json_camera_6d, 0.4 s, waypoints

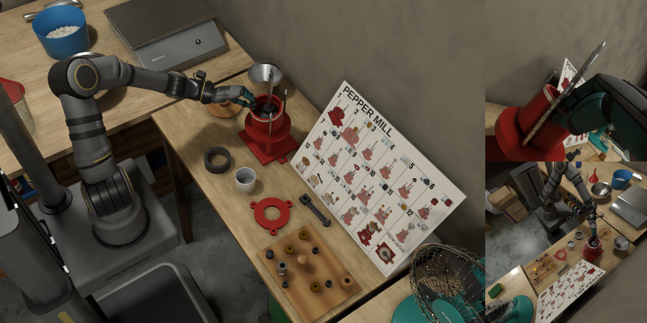R 24 -157 1376, 67 44 60, 72 -21 -66, 0, tips 14 33 103, 17 45 105, 5 44 105. Base. Camera 1183, 0 -58 -81
{"arm": {"position": [0.024, -0.157, 1.376], "rotation": [0.166, -0.874, 0.456, 0.723, -0.206, -0.660], "gripper": 0.000, "thumb": [0.014, 0.033, 0.103], "index": [0.017, 0.045, 0.105], "middle": [0.005, 0.044, 0.105]}, "base": [0.000, 0.000, 0.000]}

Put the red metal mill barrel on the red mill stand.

{"arm": {"position": [0.025, -0.155, 1.378], "rotation": [0.164, -0.874, 0.458, 0.712, -0.217, -0.668], "gripper": 0.000, "thumb": [0.018, 0.060, 0.089], "index": [0.016, 0.026, 0.095], "middle": [0.004, 0.033, 0.097]}, "base": [0.000, 0.000, 0.000]}
